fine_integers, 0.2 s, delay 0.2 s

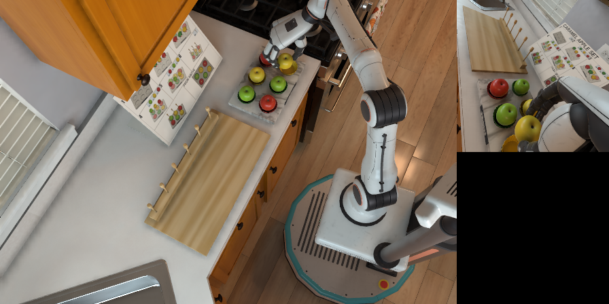R 481 -362 121, 1 1 -100, 82 58 2, 48, tips 22 32 177, 33 101 178, 9 101 178, -14 61 80, -31 59 72. Base. Camera 274 475 1460, 19 -30 -93, -93 -35 -8
48055,-36189,12146,14412,27839,288,4772,2156,3210,17663,3350,10108,17819,883,10116,17753,-1398,6095,7963,-3111,5931,7229,0,0,0

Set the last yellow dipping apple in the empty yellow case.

47425,-38800,8880,14414,27860,153,3278,2244,4035,17450,3337,9703,17674,879,9672,17638,-1415,6130,7934,-3059,5929,7231,2,0,0
